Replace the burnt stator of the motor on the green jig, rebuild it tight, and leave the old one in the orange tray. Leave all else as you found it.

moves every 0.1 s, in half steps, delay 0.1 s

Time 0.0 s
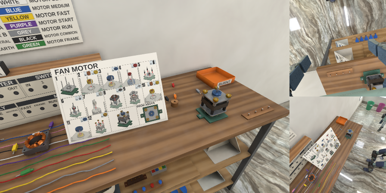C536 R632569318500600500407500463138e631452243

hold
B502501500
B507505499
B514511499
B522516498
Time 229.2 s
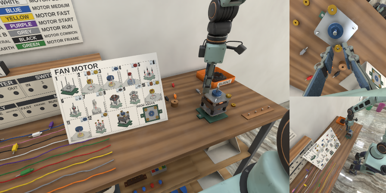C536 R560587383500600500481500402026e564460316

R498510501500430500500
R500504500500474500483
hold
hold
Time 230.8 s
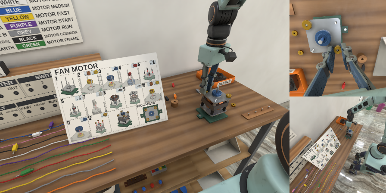C536 R560589383500600500409500457018e560461318

R501500502500620500500
R501500502500618500500
R501500502502618499500
R501500502502620499500
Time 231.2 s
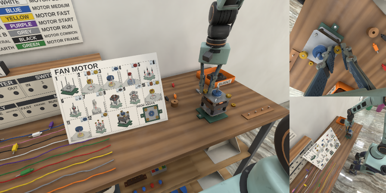C536 R560589383500600500411500545018e554461318

R501500502500616500500
R501500502500618500500
R501500502500620500500
R503500501502620499500
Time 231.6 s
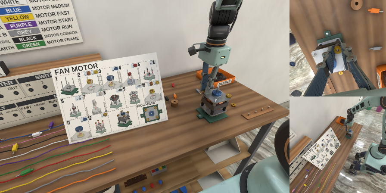C536 R560589383500600500480500598018e548461318

R503500501502618499500
R503500501500618500500
R502500499500618500500
R502500499499610498500
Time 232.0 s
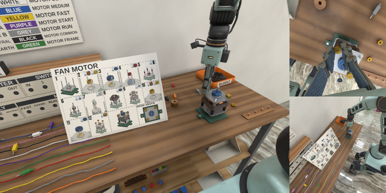C536 R560589383500600500564500577018e541463318

R502498499499570498500
R502498499499526498515
R502498499500504500507
hold
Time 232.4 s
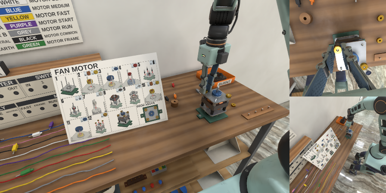C536 R560589383500600500590500543024e537464319

hold
R498500501500492500500
R500494500500450500500
R500488500500404500500
